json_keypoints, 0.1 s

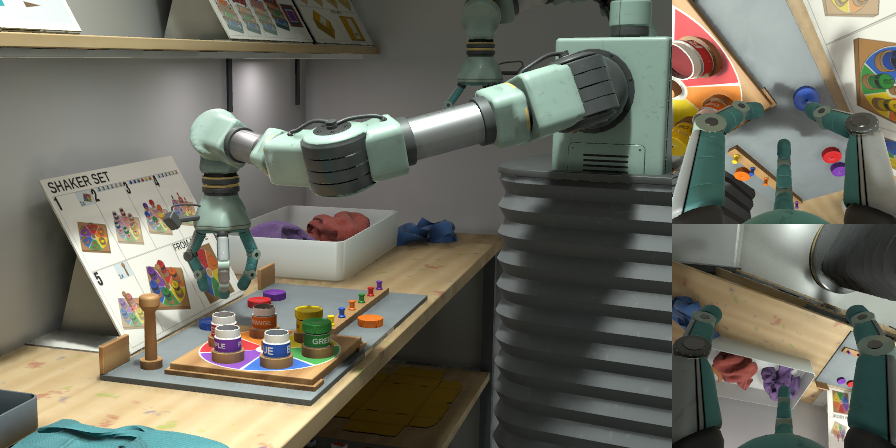R 409 -325 306, 0 0 -100, 0 100 0, 142, tips 0 -82 147, 71 41 147, -71 41 147. L 565 375 88, -1 0 -100, 99 13 -1, 53, tips 0 35 147, 30 -17 147, -30 -17 146. Base. Camera -368 1642 447, 49 -86 -16, -87 -50 0
{"right": {"points": [408.8, -325.0, 426.1, 408.6, -406.0, 306.0, 408.9, -243.9, 306.1], "thumb": [0.0, -81.8, 146.7], "index": [70.7, 40.8, 146.7], "middle": [-70.7, 40.8, 146.7]}, "left": {"points": [566.6, 375.7, 208.0, 601.7, 379.8, 87.6, 528.9, 370.6, 88.4], "thumb": [0.0, 35.1, 146.5], "index": [30.1, -17.2, 146.6], "middle": [-29.7, -17.1, 146.4]}, "base": [0.0, 0.0, 0.000]}

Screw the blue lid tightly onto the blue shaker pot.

{"right": {"points": [408.7, -325.1, 425.9, 408.4, -406.0, 305.8, 408.8, -243.9, 306.0]}, "left": {"points": [592.7, 366.9, 194.4, 620.2, 390.4, 74.3, 564.6, 342.5, 74.6], "thumb": [0.0, 34.2, 146.8], "index": [29.9, -17.2, 146.4], "middle": [-29.7, -16.6, 146.5]}, "base": [-0.1, 0.0, 0.000]}
